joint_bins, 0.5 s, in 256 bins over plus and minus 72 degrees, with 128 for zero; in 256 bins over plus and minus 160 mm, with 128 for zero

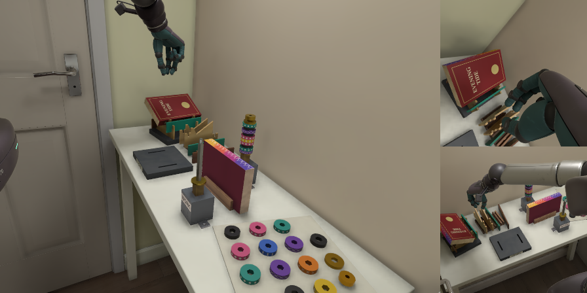R joints -6 26 35 89 -24 34 5, 532 318 269, 3 -7 -100, 74 67 -2, 15, tips 15 31 124, 23 61 125, 6 62 125, -10 40 66, -21 39 59. Torso joints 674. Camera 325 -567 414, 39 83 -40, 92 -39 8

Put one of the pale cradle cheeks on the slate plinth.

143 151 147 114 131 135 80 40 127 123 129 129 132 129 128 131 129 128 128 129 128 128 129 128
